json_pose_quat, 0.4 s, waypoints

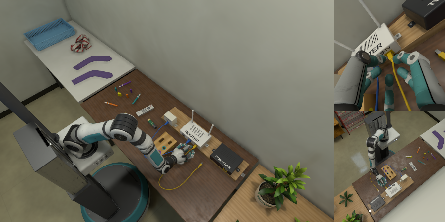R 537 -375 841, 90 -2 -43, -42 5 -90, 34, tips 0 -25 146, 23 -8 147, 15 21 147, -15 21 147, -23 -8 147. Base. Camera 66 -733 2049, 39 46 -80, 72 -70 -5
{"arm": {"position": [0.537, -0.375, 0.841], "rotation": [0.381, -0.577, 0.616, -0.377], "gripper": 0.034, "thumb": [0.000, -0.025, 0.146], "index": [0.023, -0.008, 0.147], "middle": [0.015, 0.021, 0.147], "ring": [-0.015, 0.021, 0.147], "little": [-0.023, -0.008, 0.147]}, "base": [0.000, 0.000, 0.000]}

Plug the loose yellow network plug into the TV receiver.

{"arm": {"position": [0.525, -0.375, 0.845], "rotation": [0.368, -0.585, 0.626, -0.361], "index": [0.024, -0.008, 0.147], "middle": [0.015, 0.020, 0.147], "ring": [-0.015, 0.021, 0.146], "little": [-0.024, -0.008, 0.147]}}
